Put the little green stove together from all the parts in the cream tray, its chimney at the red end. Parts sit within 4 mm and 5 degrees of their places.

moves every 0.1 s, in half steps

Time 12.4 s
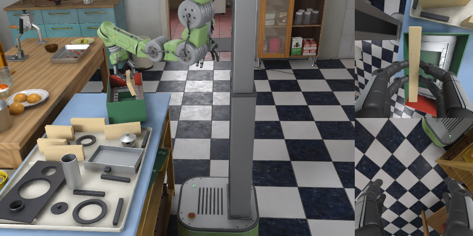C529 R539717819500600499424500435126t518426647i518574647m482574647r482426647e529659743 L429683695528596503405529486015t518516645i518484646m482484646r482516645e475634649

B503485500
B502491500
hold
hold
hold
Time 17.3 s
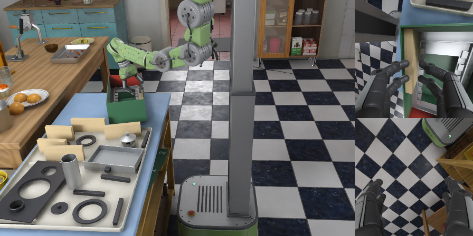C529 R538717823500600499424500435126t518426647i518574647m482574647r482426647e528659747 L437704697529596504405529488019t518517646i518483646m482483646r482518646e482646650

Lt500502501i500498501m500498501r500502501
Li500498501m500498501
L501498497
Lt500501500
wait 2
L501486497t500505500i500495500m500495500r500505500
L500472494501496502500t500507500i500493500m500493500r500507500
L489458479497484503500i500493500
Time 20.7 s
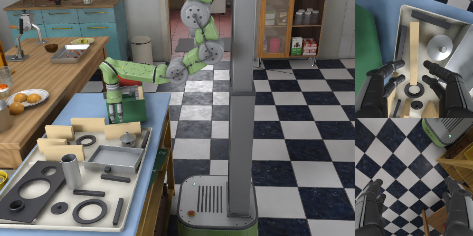C529 R538717823500600499424500435126t518426647i518574647m482574647r482426647e528659747 L419712641500600499511499401038t518527647i518473647m482473647r482527647e495652629

L501518497502498499500
L501530497
L499538498
L501536497
L502528499501500502500
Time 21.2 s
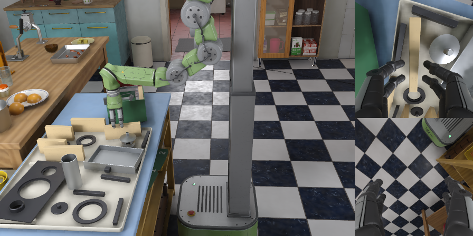C529 R538717823500600500424500435126t518426647i518574647m482574647r482426647e528659747 L419720641501600500512500401038t518527647i518473647m482473647r482527647e494654629

L502518499
hold
L501502497
hold
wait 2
Lt500495500i500506500m500506500r500494500
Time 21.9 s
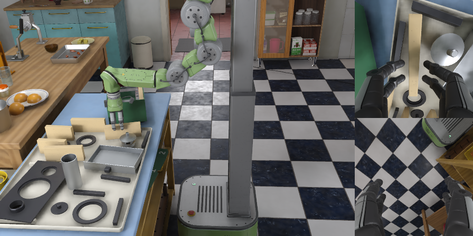C529 R538717823500600499424500435126t518426647i518574647m482574647r482426647e528659747 L418723641500600500512500401038t518527647i518473647m482473647r482527647e495655629

Lt500489500i500512500m500512500r500488500
Lt500488500i500512500m500512500r500488500
Lt500497499i500506498m500506498r500494498
Lt500490496i500516494m500516494r500484494
Lt500483492i500525488m500526488r500474488
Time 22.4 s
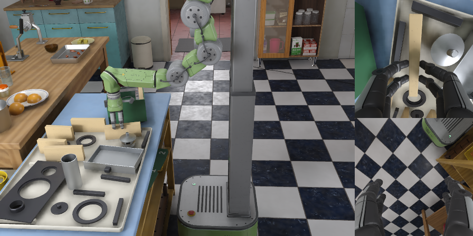C529 R538717823500600499424500435126t518426647i518574647m482574647r482426647e528659747 L419723641500600500512500401017t518517646i518484646m482484646r482517646e495655629

Lt500478490i500531484m500531484r500468483
Lt500478490i500531484m500532483r500468483
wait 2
L502484499r500468483
L502468499
L501438502500502500500
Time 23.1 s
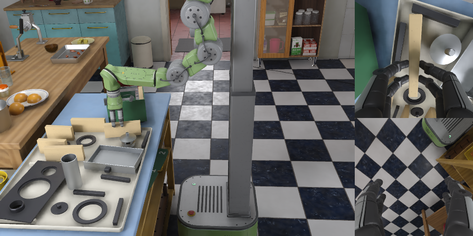C529 R538717823500600500424500435126t518426647i518574647m482574647r482426647e528659747 L419719641500600500512500401015t518516646i518484646m482484646r482516646e495655629

L499412507500506500500
L496394517497516499500
L492388527496524500500
L487394542493536499500
L484404554491544499500
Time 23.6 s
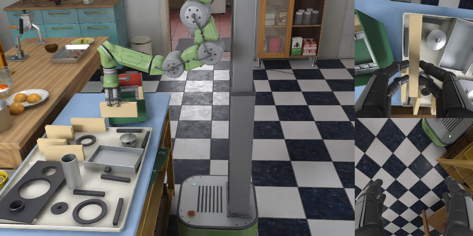C529 R538717823500600500424500435126t518426647i518574647m482574647r482426647e528659747 L417696647499600497495497400015t518516646i518484646m482484646r482516646e491645631

L483418568491554499500
L484430576490560502500
L489440583489564505500
L492448586490566506500
Re500498500 L497452588492566506500e482496544
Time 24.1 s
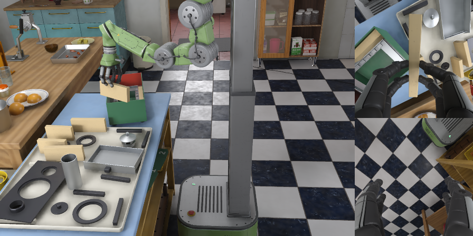C529 R538717823500600500424500435126t518426647i518574647m482574647r482426647e528659747 L412678669491599489441486421015t518516646i518484646m482484646r482516646e484638641

L500452589492566508500
L502452590493566509500
L507450590494566511500e500482541
L512454586496562510500
L514456581498558510500
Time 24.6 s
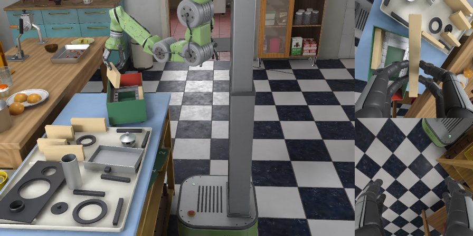C529 R538717823500600499424500435126t518426647i518574647m482574647r482426647e528658747 L413667692477597492409476467015t518516646i518484646m482484646r482516646e482636652

L515468563497546508500
L511474543499532507500
L507484523500518504500
L504490509501508502500
hold
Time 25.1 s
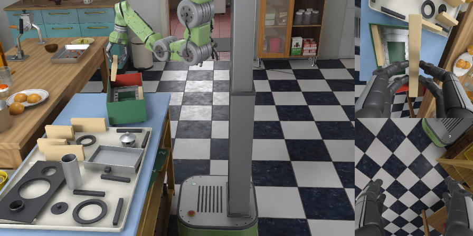C529 R538717823500600499424500435126t518426647i518574647m482574647r482426647e528658747 L414662701472596496405472487015t518516646i518484646m482484646r482516646e483636656

hold
hold
R504502498e501508502 L503500497
R502514499e501520502 L503510497
R501528497e501534502 L503526497e500528500
R501542497e500546500 L502540499e499542503
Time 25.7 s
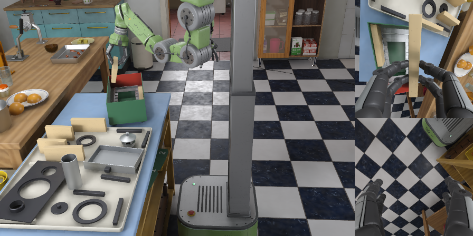C529 R538720823500600500424500435126t518426647i518574647m482574647r482426647e528662747 L414666701472596496405472487015t518516646i518484646m482484646r482516646e483639656

R501552497e500554500 L502552499e499552503
R501562497e500556500 L502558499e500558500
R502558499e501552502 L503556497e502554499
R504550498e501548502 L503546497e500548500
R504542498e500546500 L503540497e500544500
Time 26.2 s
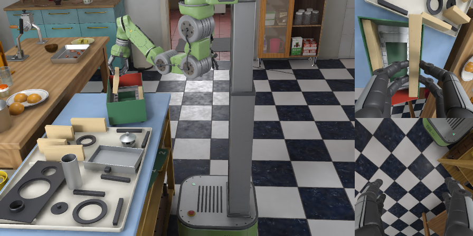C529 R538735823500600499424500435126t518426647i518574647m482574647r482426647e528676747 L414680701472596496405472487015t518516646i518484646m482484646r482516646e483653656

R501542497e500546500 L503540497e499544503
R501538497e500544500 L503536497e499542503
R501528497e501540502 L501526497e497534503
L502510499
hold
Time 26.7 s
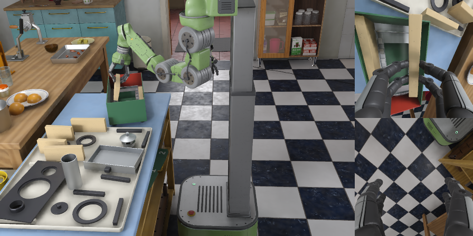C529 R538743823500600499424500435126t518426647i518574647m482574647r482426647e528686747 L414689701472596496405472487015t518516646i518484646m482484646r482516646e483663656

R502498499
hold
hold
L501508497
L501520497
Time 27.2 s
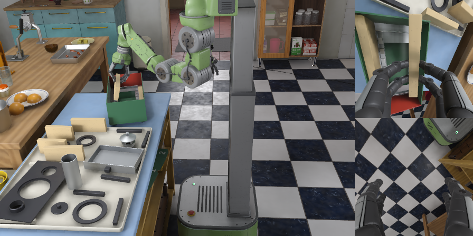C529 R538743823500600500424500435126t518426647i518574647m482574647r482426647e528685747 L414689701472596496405472487015t518516646i518484646m482484646r482516646e483663656

L503538497
L503550497
L503548497
L504536498
L504520498
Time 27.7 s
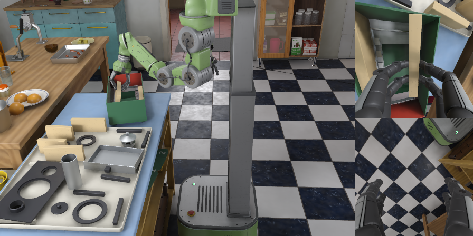C529 R538743823500600500424500435126t518426647i518574647m482574647r482426647e528685747 L414701701472596496405472487015t518516646i518484646m482484646r482516646e484669655

L503508497
hold
hold
L502496499
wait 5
L500498494499502503500
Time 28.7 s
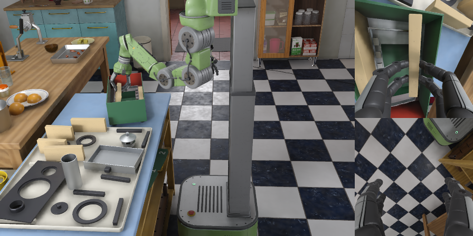C529 R538743823500600499424500435126t518426647i518574647m482574647r482426647e528685747 L414702701472596496405472487015t518516646i518484646m482484646r482516646e485669654

L497500488497502503500
L491502484
L485502485
L479500487
L476500490
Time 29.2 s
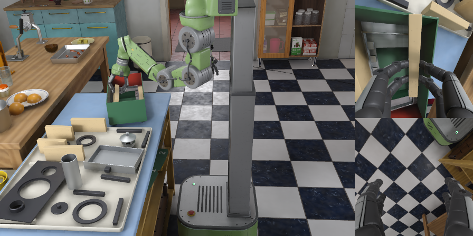C529 R538743823500600500424500435126t518426647i518574647m482574647r482426647e528685747 L411703698471596495405471488015t518516646i518484646m482484646r482516646e484670654

L478502494
L481506497
L490510496
L497514497
L501510497
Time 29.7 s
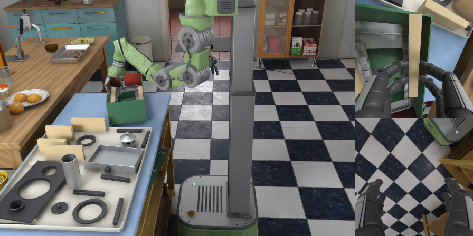C529 R538743823500600499424500435126t518426647i518574647m482574647r482426647e528685747 L406706698471596495405471488015t518516646i518484646m482484646r482516646e481671654

L504504498
hold
hold
hold
L501498497t500489495i500517493m500517493r500483493
Lt500501500i500501500m500501500r500499500
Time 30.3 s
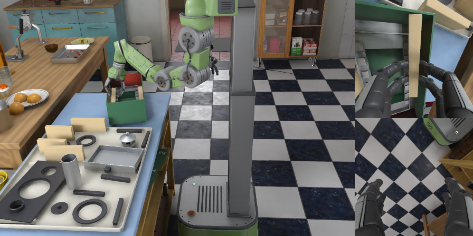C529 R538743823500600499424500435126t518426647i518574647m482574647r482426647e528685747 L406708698471596495405471488016t518516646i518484646m482484646r482516646e482671654

Li500499500m500499500r500501500
Lt500501500i500499500m500499500r500501500
Li500499499r500500499
hold
Lm500499500
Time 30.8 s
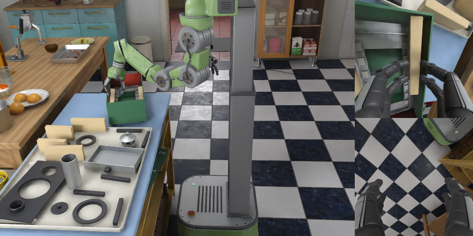C529 R538743823500600499424500435126t518426647i518574647m482574647r482426647e528685747 L406707698471595495405470488022t518520646i518482646m482483646r482520647e481671654

Lt500498499r500497499
L506498498t500497499r500496499
L506494498
L504490498t500498499r500496499
L502486499r500498500
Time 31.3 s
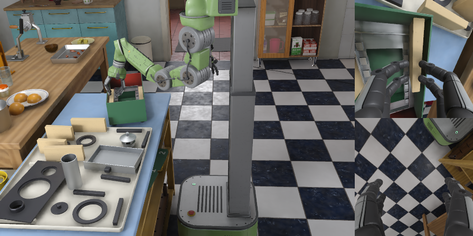C529 R538743823500600499424500435126t518426647i518574647m482574647r482426647e528685747 L407706698471595495405470488019t518517645i518482646m482482646r482517646e481671654

L501486497t500501500m500499500r500501500
L501490497t500502501i500499501r500503501
L501494497i500498501
Lt500502501m500499500
hold
Lr500501500
Lm500499500
E509500
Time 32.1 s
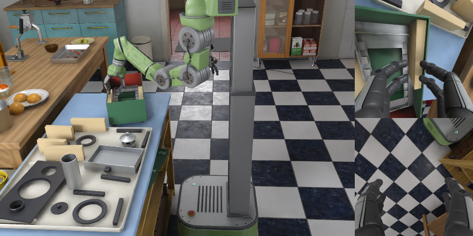C529 R538743823500600499424500435126t518426647i518574647m482574647r482426647e528685747 L406704698471596495405470488023t518520646i518480646m482480646r482520647e481670654

E533499
E566497
E596496
E613495
E608495
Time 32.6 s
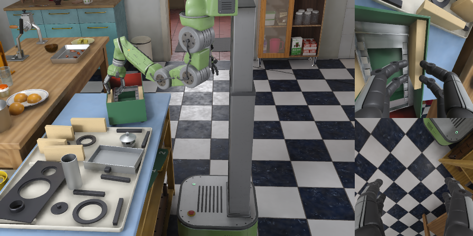C529 R538743823500600499424500435126t518426647i518574647m482574647r482426647e528685747 L406704698471596495405470488023t518520646i518480646m482480646r482520647e481670654

E583496
hold
hold
hold
hold
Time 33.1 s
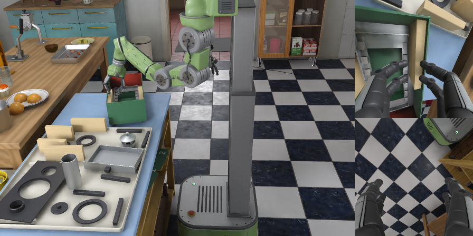C529 R538743823500600499424500435126t518426647i518574647m482574647r482426647e528685747 L406704698471596495405470488023t518520646i518480646m482480646r482520647e481670654

hold
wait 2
L501486496
L498472491
L482458471500494498500
L465456447501486496500
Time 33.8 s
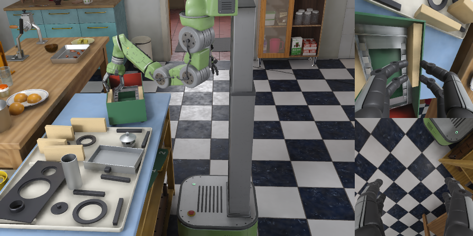C529 R538743823500600499424500435126t518426647i518574647m482574647r482426647e528685747 L405699696471596495405471487023t518520646i518480647m482480646r482520647e480667654

L449468418501478496500
L441484400501474494500
L441494390501472494500
L446496387501472494500
L453498382503474495500
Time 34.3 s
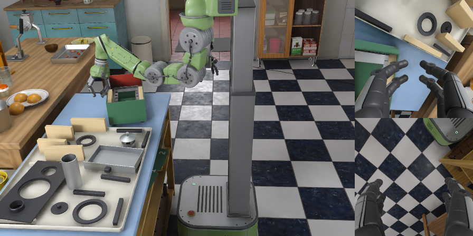C529 R538743823500600500424500435126t518426647i518574647m482574647r482426647e528685747 L391695671478597491409476466023t518520646i518480646m482480646r482520647e470662647

L458498379503474497500e469494458
L463498376503472497500e469494456
L467498375501472494500e470492454
L474498373503472495500
L480498372503472497500
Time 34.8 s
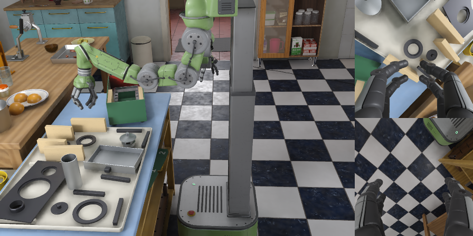C529 R538743823500600499424500435126t518426647i518574647m482574647r482426647e528686747 L381695640486598489419482444023t518520646i518480646m482480646r482520647e462659635

L488498372503474497500
L495498372503474497500
L499498370503472497500
L505498370505472497500
L512498367505472497500
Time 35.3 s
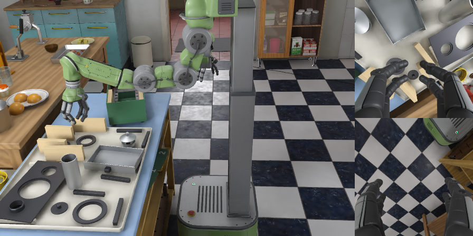C529 R538743823500600499424500435126t518426647i518574647m482574647r482426647e528686747 L380695610491599490433487427023t518520646i518480646m482480646r482520647e458656620

L518500369505474497500
L526498370503474497500
L532498372505472497500
L537498373505472497500
Re500498500 L544498373505474497500e507492436
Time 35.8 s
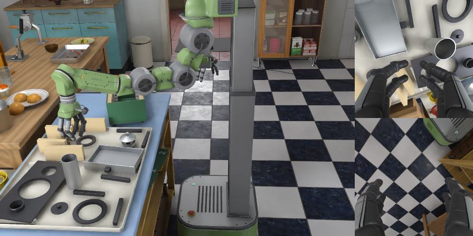C529 R538743823500600500424500435126t518426647i518574647m482574647r482426647e528686747 L386695573497600494455494411023t518520646i518480646m482480646r482520647e458652604

L551500376505474497500
L556502380504472499500
L559516388504474499500
L558534398504476499500
L548564425502482499500
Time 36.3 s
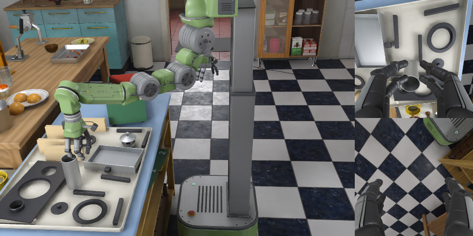C529 R538743823500600500424500435126t518426647i518574647m482574647r482426647e528686747 L400699544500600499476499403023t518520646i518480646m482480646r482520647e462650588

L532586452500488500500
L518598475500494500500
L509596490
L505580497
L504560499
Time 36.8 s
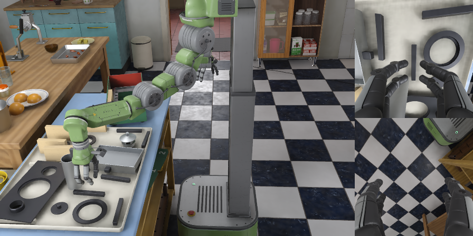C529 R538743823500600500424500435126t518426647i518574647m482574647r482426647e528686747 L405722536500600501482501402023t518520646i518480646m482480646r482520647e465659584

L502534500
L502516500
hold
hold
hold
hold
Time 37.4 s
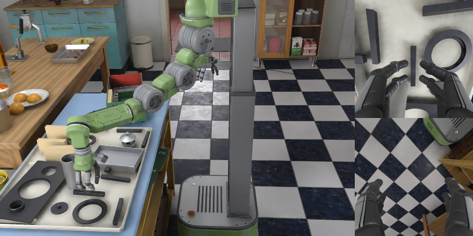C529 R538743823500600500424500435126t518426647i518574647m482574647r482426647e528686747 L405726536500600500482500402023t518520646i518480647m482480646r482520647e465661585

hold
L501498502
L501498504
hold
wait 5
L502508500500498500500
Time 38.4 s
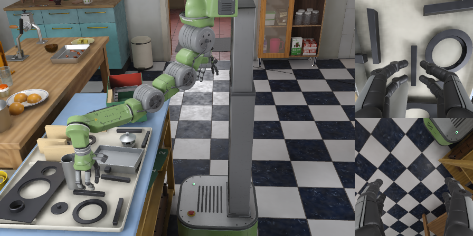C529 R538743823500600500424500435126t518426647i518574647m482574647r482426647e528686747 L405727536500600500482500402023t518520646i518480646m482480646r482520647e465661585

L502518500
L504530501
L502536499
L502536499
L502528500
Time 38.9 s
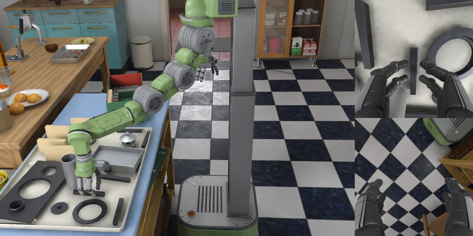C529 R538743823500600500424500435126t518426647i518574647m482574647r482426647e528686747 L405735536500600500483500402023t518520646i518480647m482480646r482520647e464663584

L503516503
L502506500
hold
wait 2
Lt500496500i500505500m500505500r500495500
Lm500510500
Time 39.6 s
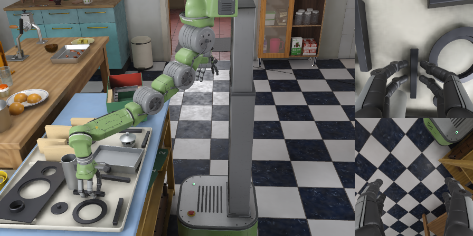C529 R538743823500600500424500435126t518426647i518574647m482574647r482426647e528686747 L405737536500600500483500402023t518520646i518480647m482480646r482520647e465664585

Lt500496500i500505500m500506500r500495500
Lt500496500i500505500m500505500r500495500
Lt500496500i500505500m500499500r500498500
Lt500499500i500501499m500502499r500498499
Lt500494497i500510495m500512495r500489495
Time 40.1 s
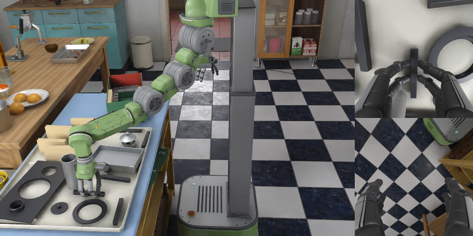C529 R538743823500600500424500435126t518426647i518574647m482574647r482426647e528686747 L405737536500600500483500402013t518515647i518485647m482486647r482515647e465664585

Lt500488494i500519491m500521491r500480491
Lt500484492i500524488m500525487r500476488
Lm500524488
hold
Li500522489
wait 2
L502484500
L502468500
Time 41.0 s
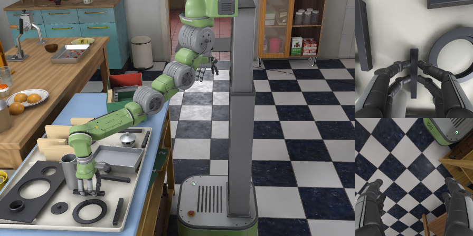C529 R538743823500600500424500435126t518426647i518574647m482574647r482426647e528686747 L405735536500600500483500402010t518513646i518487646m482488646r482514646e465664585

L502438500
L502412500
L500386500
L501374502
L501372504
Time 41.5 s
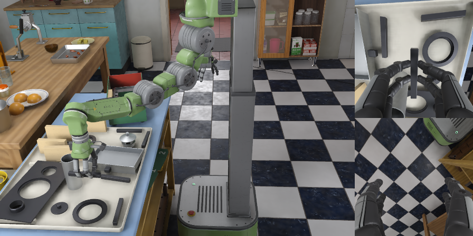C529 R538743823500600500424500435126t518426647i518574647m482574647r482426647e528686747 L405710536500600499483499402010t518513646i518487646m482488646r482514646e465657585

L497380512
L484406535502498500500e485456511
L469434565502496500500
L455468596500494498500
L450486618500494498500
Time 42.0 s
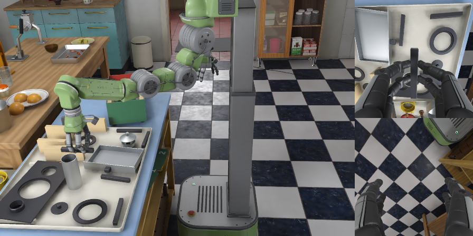C529 R538743823500600500424500435126t518426647i518574647m482574647r482426647e528685747 L398693551500600499486499401010t518513646i518487646m482488646r482514646e462648590

L453496631500494500500
L459496634502494500500
L468496632502494500500
L474496631502494500500
L484500632500494500500
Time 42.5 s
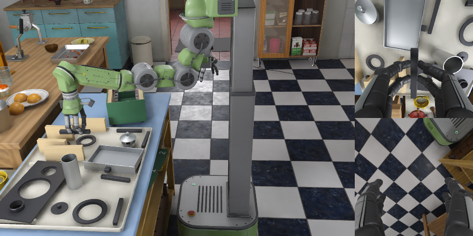C529 R538743823500600500424500435126t518426647i518574647m482574647r482426647e528685747 L388693586500600499491499400010t518513646i518487646m482488646r482514646e460647607

L488498633502494500500e505504561
L496498633502494500500e507506557
L500498631502492500500
L510498627502494500500
L516498625502494500500
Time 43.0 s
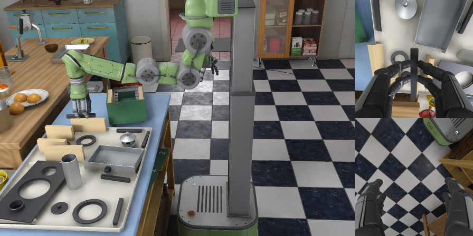C529 R538743823500600500424500435126t518426647i518574647m482574647r482426647e528685747 L388693620499600499497499400010t518513646i518487646m482488646r482514646e463648622

L523498624502494500500
L529498624502494500500
L534498619500494498500
L541498616500494498500
L546498613502494500500
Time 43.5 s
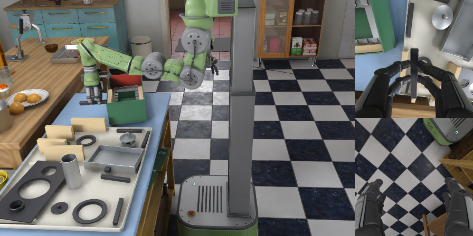C529 R538743823500600500424500435126t518426647i518574647m482574647r482426647e528685747 L396693651500600499503499400010t518513646i518487646m482488646r482514646e469647635

L551498608502494500500e530502538
L558498604502494500500e529508535
Re500500500 L563498601502494499500e529514533
L566498595502494499500e530516531
L570498590500494500500e533510528
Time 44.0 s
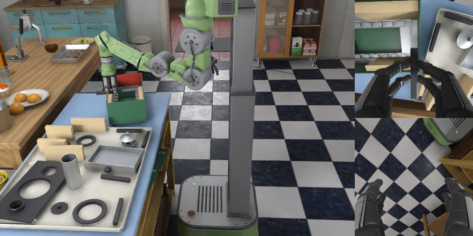C529 R538743823500600500424500435126t518426647i518574647m482574647r482426647e528685747 L411693678499600499508499400010t518513646i518487646m482488646r482514646e477650644

Re500498500 L575500585500494500500e533514526
Re500494500 L573508576502494499500e532516522
L559532557502494499500
L541560536
L521582515
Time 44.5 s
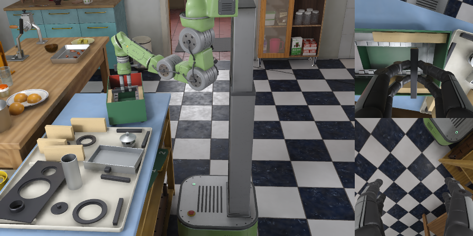C529 R538743823500600499424500435126t518426647i518574647m482574647r482426647e528685747 L426702694500600499513499401010t518513646i518487646m482488646r482514646e485655649

L507588504
L500576498
L501558496
L501532496
L503516497
